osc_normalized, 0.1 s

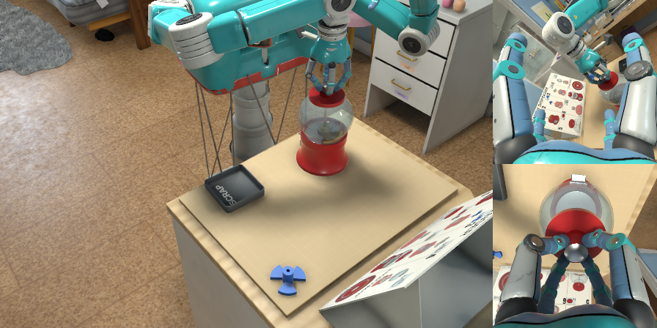R 464 -75 235, 2 0 -100, 54 84 1, 21, tips 0 -18 123, 20 0 121, 0 17 124, -15 0 123. L 376 118 409, 35 -93 -7, -94 -35 0, 126, tips 0 73 123, 73 0 123, 0 -73 123, -73 0 123. Camera 1170 -707 863, -64 37 -68, 53 85 -4

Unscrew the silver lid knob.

[0.000, 0.000, 0.000, 0.000, 0.000, 0.000, 0.62, 0.000, -0.009, 0.002, 0.008, 0.000, 0.002, 0.000, 0.009, 0.002, -0.010, 0.000, 0.003, 0.000, 0.000, 0.000, 0.000, 0.000, 0.000, -1.00, 0.000, 0.000, 0.000, 0.000, 0.000, 0.000, 0.000, 0.000, 0.000, 0.000, 0.000, 0.000]
